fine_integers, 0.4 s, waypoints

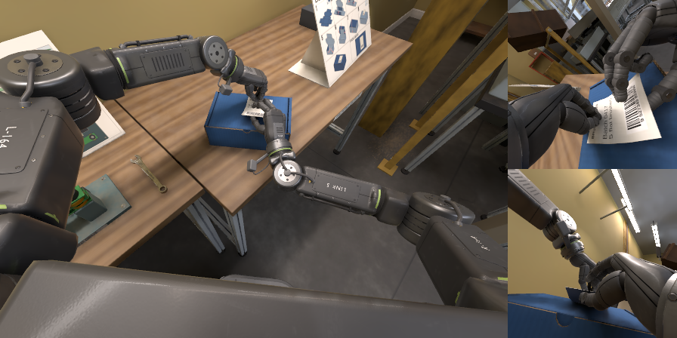R 553 46 120, 76 57 -32, 49 -18 85, 19, tips 15 23 104, 20 55 105, 5 55 105, -8 34 55, -18 32 50. L 632 46 98, 12 -10 -99, -41 90 -14, 0, tips 11 -37 103, 18 -41 105, 3 -41 105, -11 -42 102, -23 -44 92. Base. Head 6 57. Camera 122 7 512, 54 5 -84, 10 -99 0
55327,4597,11985,14914,18131,16428,1906,1478,2307,10441,1987,5462,10549,496,5484,10490,-815,3399,5534,-1787,3234,4961,63189,4597,9787,-6472,29694,-1899,0,1130,-3740,10269,1814,-4093,10508,319,-4110,10502,-1075,-4199,10245,-2348,-4369,9182,0,0,0,1006,10009

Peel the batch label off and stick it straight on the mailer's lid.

54293,4579,12127,15123,18247,16309,1881,1346,2385,10442,1990,5436,10553,494,5492,10488,-816,3401,5555,-1747,3245,4885,63216,4623,9316,-6455,29713,-1829,0,1348,-4553,9965,1713,-3517,10221,350,-3857,10376,-1075,-4192,10245,-2341,-4365,9182,-9,19,1,1011,10008
